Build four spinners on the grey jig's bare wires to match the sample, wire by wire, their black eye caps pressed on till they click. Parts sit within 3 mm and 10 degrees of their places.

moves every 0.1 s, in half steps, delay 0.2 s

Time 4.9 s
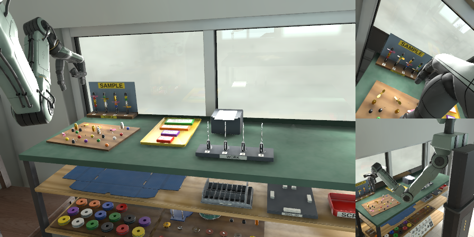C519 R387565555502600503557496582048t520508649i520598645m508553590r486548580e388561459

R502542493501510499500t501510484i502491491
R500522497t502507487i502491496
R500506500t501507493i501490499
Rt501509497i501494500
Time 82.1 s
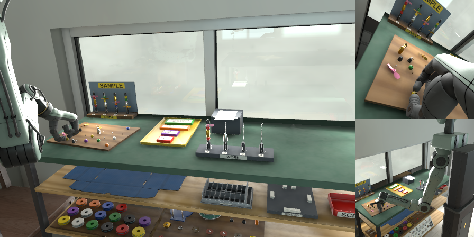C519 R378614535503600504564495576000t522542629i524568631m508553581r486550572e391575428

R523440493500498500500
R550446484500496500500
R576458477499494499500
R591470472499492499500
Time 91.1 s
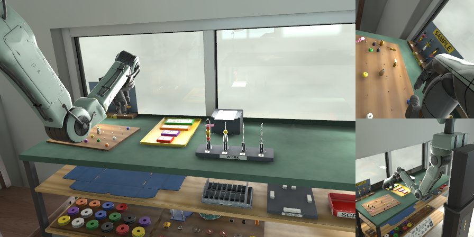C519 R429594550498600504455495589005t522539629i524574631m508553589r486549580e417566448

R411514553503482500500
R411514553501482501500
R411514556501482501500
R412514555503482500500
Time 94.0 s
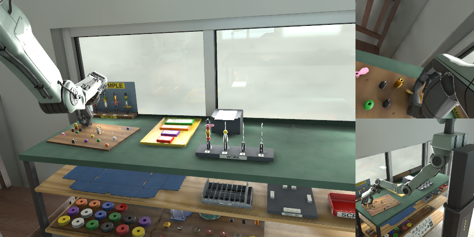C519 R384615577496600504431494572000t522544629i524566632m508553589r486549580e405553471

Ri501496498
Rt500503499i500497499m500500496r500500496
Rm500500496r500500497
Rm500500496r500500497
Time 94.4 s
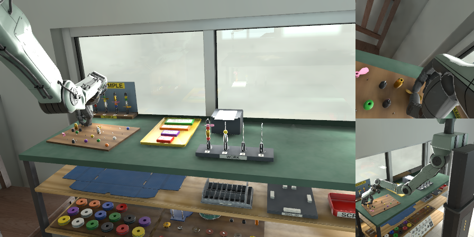C519 R384615577496600504431494572000t522544628i525566631m508553586r486549576e405553471

R500498500m500500497r500501497
R500482500
R501464499
R509448495
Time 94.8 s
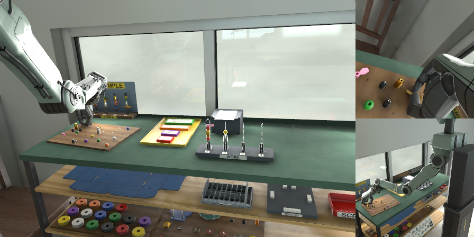C519 R384615577496600504431494572000t522544629i525566631m508553581r486549572e405554470

R519440488500504500500
R544446474500510500500
R570460458499514499500
R583472449497518500500
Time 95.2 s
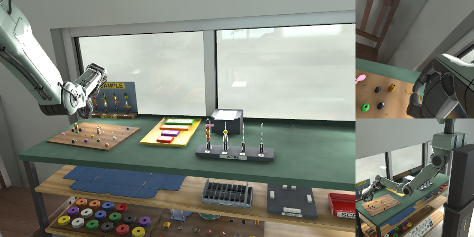C519 R387603575496600505433494574000t522544629i525566631m508553581r486550572e407557467

R588480448499518501500
R588484448499518501500
R588486448497518500500
R589486447499518499500
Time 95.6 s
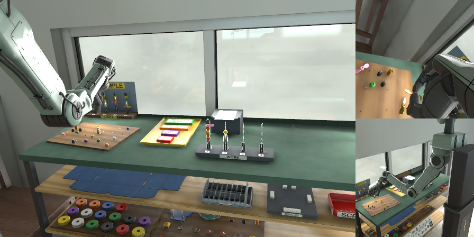C519 R405597564496600505443493582000t522544629i525566631m508553581r486550572e412563456

R589484447499518499500
R589484447497518500500
R589486450497518500500
R589486450497518500500
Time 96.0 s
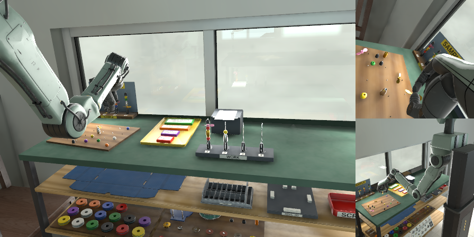C519 R425593552497600506455494589000t522544629i525566631m508553581r486550572e417567447

R589484447499518499500
R589486447499518499500
R589486447499518501500
R591484448499518501500
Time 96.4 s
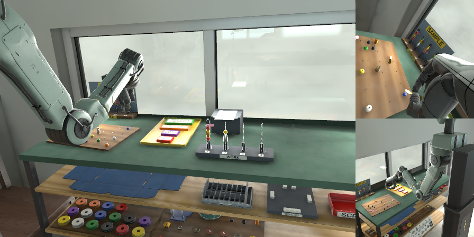C519 R445589540498600506468494595000t522544629i525566631m508553581r486550572e422569441

R589484450499518499500
R588484448499518499500
R588484448499518499500
R588484448499518499500
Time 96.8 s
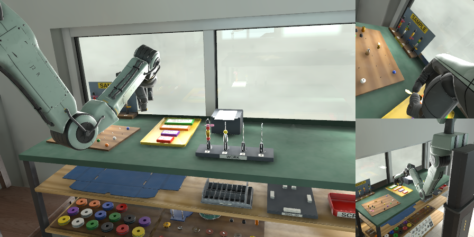C519 R465586529498600506482494598000t522544629i525566631m508553581r486550572e428569436

R588484448499518499500
R588484448499518499500
R588484448499518499500
R588486448499518499500
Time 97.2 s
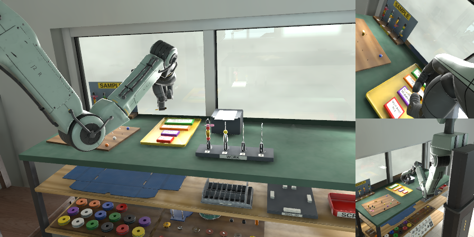C519 R484582517499600506496494600000t522544629i525566631m508553581r486550572e435567433

R588490448497518500500
R588494448497518500500
R589498450499518499500
R588504448501518499500
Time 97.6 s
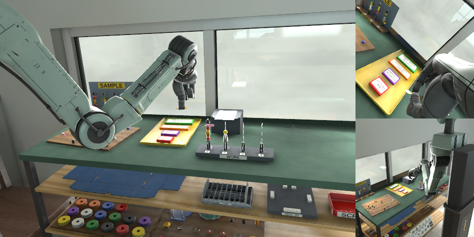C519 R504579505500600506509494599000t522544629i525566631m508553581r486550572e444564431

R588506448501518499500
R583506449499516499500
R578508455499514499500
R558510466
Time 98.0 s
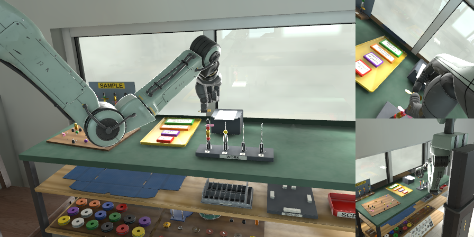C519 R524580493500600506523494597000t522544629i525566631m508553581r486550572e452561427

R535510479
R516504491
hold
R500500500499502499500
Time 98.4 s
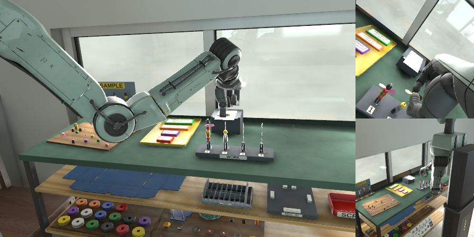C519 R536583487501600506527494596000t522544629i525566631m508553581r486550572e457558425

hold
hold
R499512499500510500500
R499522499500520500500
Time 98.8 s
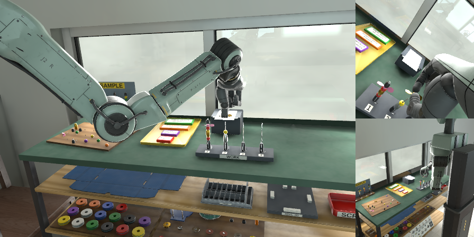C519 R536582487501600505528495596000t522544629i525566631m508553581r486550572e456559425

R499520501500516500500
R499514501
R500512500
R500514500
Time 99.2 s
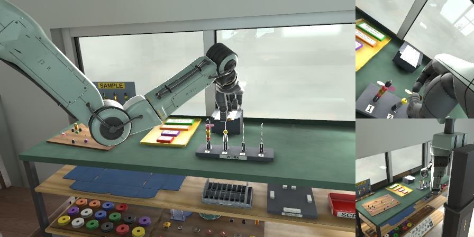C519 R536586486502600505538495592000t522544629i525566631m508553581r486550572e453561425

R500528500
R500540500
R500532500
R500514500t501502499m500500499
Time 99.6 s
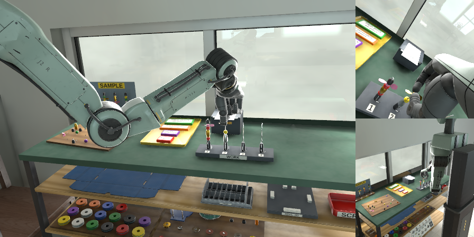C519 R536593486502600505538495593000t522544629i525566631m508553581r486550572e451562424

Rt500501500i500499500
Rt500499500i500501500m500500501
Rm500500501
Rt500498500i500502500
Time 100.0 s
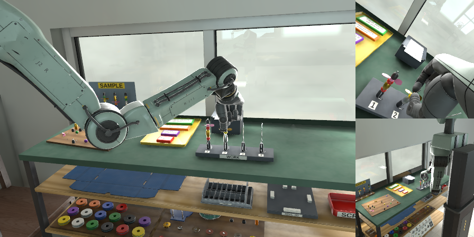C519 R536594486502600505538495592000t522544629i525566631m509553580r486550572e451562424

Rt500496500i499505500m500500503r500499503
Rt500494500i499507500r500499505
Rt500496500m499500506r500499506
Rt500499500m499499504r500500505
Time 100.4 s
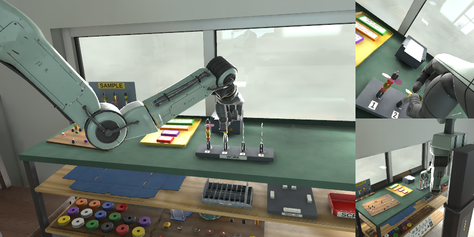C519 R536595486502600505538495592001t522541629i524569631m509553583r486549573e451562424

Rm500499504r500500503
Rm500500503
Rr500500501
hold
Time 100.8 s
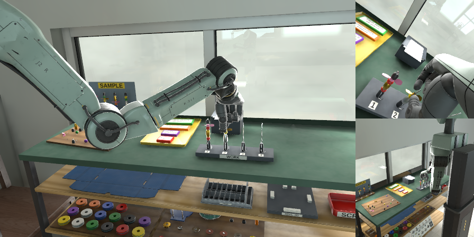C519 R536595486502600505538495592005t522539629i524574631m508552589r486548579e451562424

Ri500500499
hold
R500496500
R500482500
R497464500
R491450502
R481446506500502500500
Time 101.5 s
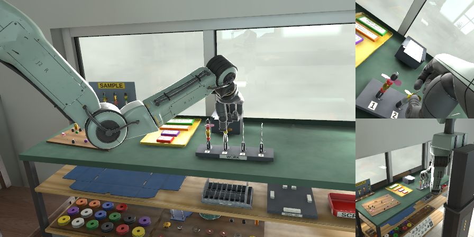C519 R536592486502600505538495593005t522539629i524574630m508552590r486549580e452562424

R452458516500504500500
R424476526500508500500
R406492530500510500500
R401502530499510501500
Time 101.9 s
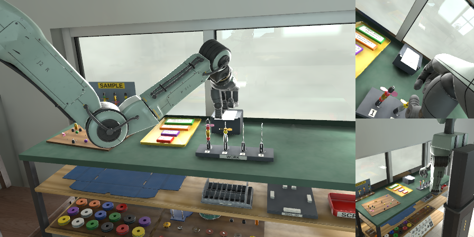C519 R528582489503600505540494591005t522539629i524574630m508552590r486549580e446565425

R401510530500510503500
R402514532500510503500
R400518533499510501500
R400520533500510500500
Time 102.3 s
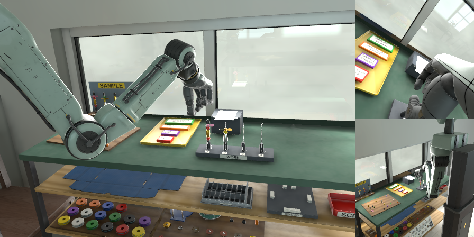C519 R506582496503600505548494588005t522539629i524574630m508552590r486549580e430571424

R402520532501510501500
R403520530501510501500
R405520532500510500500
R402520532499508501500
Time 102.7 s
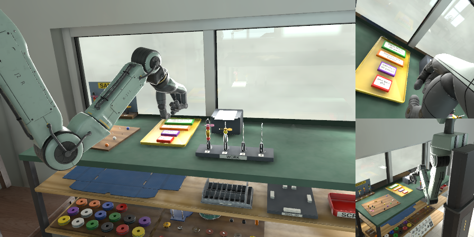C519 R484586503503600505555494583005t522539629i524574630m508552590r486549580e415575420

R402520532500508503500
R402520532501510501500
R402522532500510500500
R403522530500510500500
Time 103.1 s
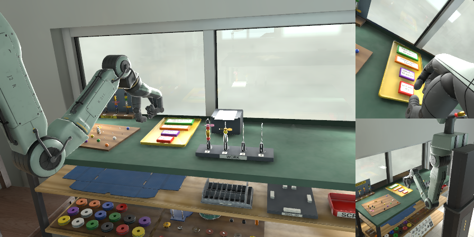C519 R462591510504600504561495579005t522539629i524574630m508552590r486549580e406577415

R405520532501510501500
R402522532500510503500
R402522532500510503500
R402520532501508501500
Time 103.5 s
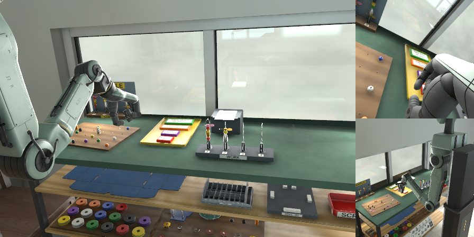C519 R440596517504600504568494573005t522539629i524574630m508552590r486549580e402577414

R408522529500508500500
R419528527499508501500
R447532518
R474532507500502503500
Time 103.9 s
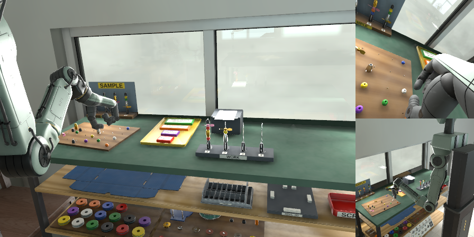C519 R419601524505600504573494568005t522539629i524574630m508552590r486549580e400577418

R491520502
hold
hold
hold
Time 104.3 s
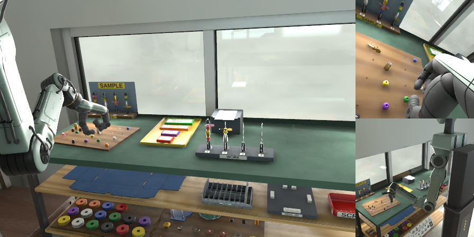C519 R413606526504600504574495567005t522539629i524574630m508552590r486549580e399577418

R501522501
R501540501
R501538501
R500526500
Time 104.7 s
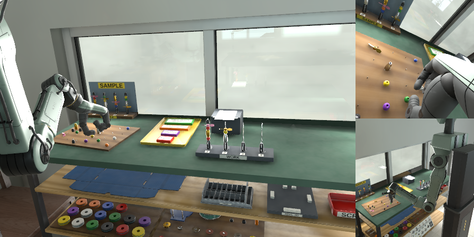C519 R413609526504600503574495567005t522539629i524574630m508552590r486549580e399577417

R500516500
R500508500
hold
hold
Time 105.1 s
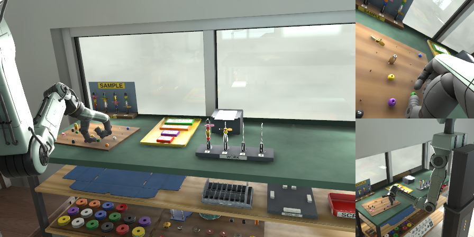C519 R413615526504600503574495567005t522539629i524574630m508552590r486549580e399577417

Rt500501500i500499500
Rt500505500i500495500
hold
Ri500495500
Rt500503500i500495500
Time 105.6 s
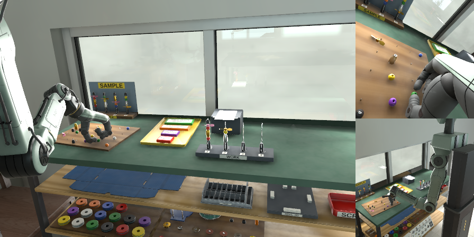C519 R413615526504600504574495567000t522542629i524570631m508552590r486549580e399577416

Rt500499499i500499499
Rt501501498i501498498m500500497r500500497
Rm500499496r500500496
Rt500503499i500497499
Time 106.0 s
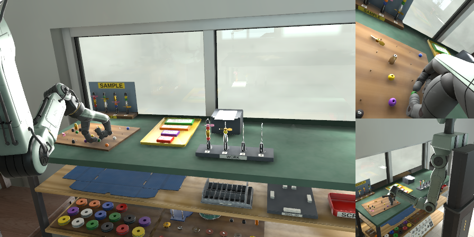C519 R413615526504600504574495567000t522542628i525569630m508552588r486549578e399577417

Rm500500496r500500497
Rm500500496r500500497
Rr500500497
Rm500501497r500501497
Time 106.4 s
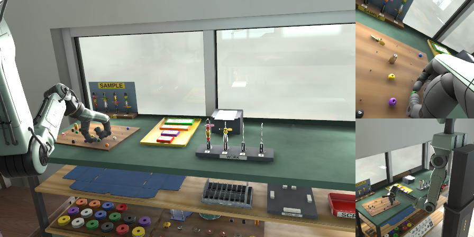C519 R413615526504600504574495567000t522542629i524569631m508552583r486549574e399577416

R500498500
R500482500
R501464499
R510448496500498500500
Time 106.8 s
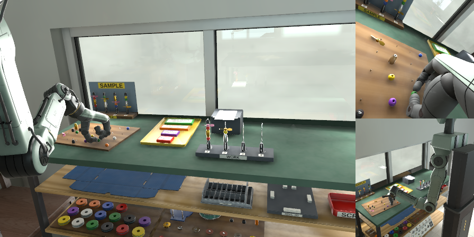C519 R413613526504600504574495567000t522542629i524569631m508553581r486550572e399577417

R522440494500496500500
R548444484500494500500
R575454476500490500500
R589466471500488500500
